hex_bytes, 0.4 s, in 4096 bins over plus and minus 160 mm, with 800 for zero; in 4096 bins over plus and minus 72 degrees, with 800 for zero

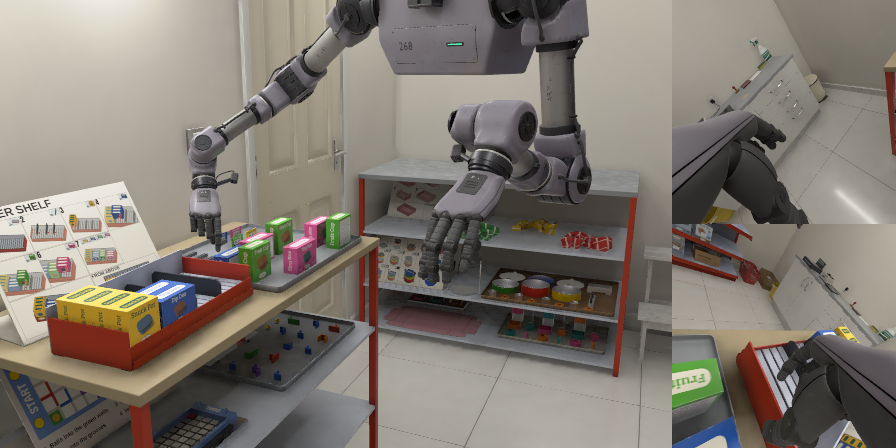R -315 437 1546, -1 100 0, 22 0 -98, 32, tips 15 14 124, 23 78 126, 5 43 74, -11 40 66, -27 38 59. L 171 289 898, 0 100 0, 72 0 70, 96, tips 15 12 123, 26 -105 124, 5 -106 125, -16 -106 122, -40 -102 103. Base. Camera 558, 0 25 97, 100 1 0

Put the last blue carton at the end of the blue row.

9E352480979583C47DAAC800800800800800800800800800800800800800800800800800800800800800000800800800800800800800800800800800800800800800800800800
